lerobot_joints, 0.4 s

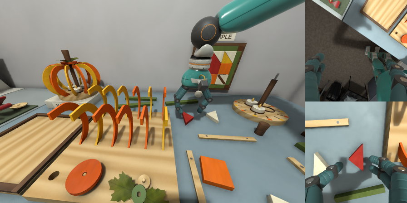R joints 88 76 -97 110 89 -63 -9, 421 -302 29, 0 0 -100, 49 87 0, 53, tips 0 -36 146, 12 35 147, -12 35 147. L joints 107 110 -70 124 -61 101 -49, 300 371 316, 0 0 -100, 0 -100 0, 126, tips 0 75 145, 12 -74 147, -12 -74 147. Torso joints 475. Base. Head -25 29. Camera 191 -39 235, 79 -37 -48, -43 -90 0
{"right_j1.pos": 88.2, "right_j2.pos": 76.5, "right_j3.pos": -97.0, "right_j4.pos": 110.1, "right_j5.pos": 89.1, "right_j6.pos": -62.9, "right_j7.pos": -8.8, "right_grip.pos": 42, "right_thumb_x.pos": 0.0, "right_thumb_y.pos": -35.8, "right_thumb_z.pos": 145.6, "right_index_x.pos": 11.5, "right_index_y.pos": 34.7, "right_index_z.pos": 146.7, "right_middle_x.pos": -11.5, "right_middle_y.pos": 34.8, "right_middle_z.pos": 147.0, "left_j1.pos": 106.8, "left_j2.pos": 110.1, "left_j3.pos": -70.5, "left_j4.pos": 123.8, "left_j5.pos": -61.0, "left_j6.pos": 101.2, "left_j7.pos": -49.0, "left_grip.pos": 100, "left_thumb_x.pos": 0.0, "left_thumb_y.pos": 75.1, "left_thumb_z.pos": 145.4, "left_index_x.pos": 11.5, "left_index_y.pos": -74.0, "left_index_z.pos": 146.6, "left_middle_x.pos": -11.5, "left_middle_y.pos": -74.0, "left_middle_z.pos": 146.6, "t1.pos": 475.4, "forward.pos": 0.0, "left.pos": 0.0, "turn_left.pos": 0.0, "pan.pos": -25.3, "tilt.pos": 28.6}

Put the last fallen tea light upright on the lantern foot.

{"right_j1.pos": 87.2, "right_j2.pos": 75.9, "right_j3.pos": -97.2, "right_j4.pos": 109.8, "right_j5.pos": 88.1, "right_j6.pos": -61.9, "right_j7.pos": -8.4, "right_grip.pos": 43, "right_thumb_x.pos": 0.0, "right_thumb_y.pos": -36.4, "right_thumb_z.pos": 145.6, "right_index_x.pos": 11.5, "right_index_y.pos": 35.5, "right_index_z.pos": 146.8, "right_middle_x.pos": -11.5, "right_middle_y.pos": 35.2, "right_middle_z.pos": 147.0, "left_j1.pos": 106.9, "left_j2.pos": 110.1, "left_j3.pos": -70.4, "left_j4.pos": 123.8, "left_j5.pos": -61.0, "left_j6.pos": 101.2, "left_j7.pos": -49.0, "left_grip.pos": 100, "left_thumb_x.pos": 0.0, "left_thumb_y.pos": 75.1, "left_thumb_z.pos": 145.4, "left_index_x.pos": 11.5, "left_index_y.pos": -74.0, "left_index_z.pos": 146.6, "left_middle_x.pos": -11.5, "left_middle_y.pos": -74.0, "left_middle_z.pos": 146.6, "t1.pos": 475.5, "forward.pos": 0.1, "left.pos": 0.1, "turn_left.pos": 0.0, "pan.pos": -25.3, "tilt.pos": 28.6}
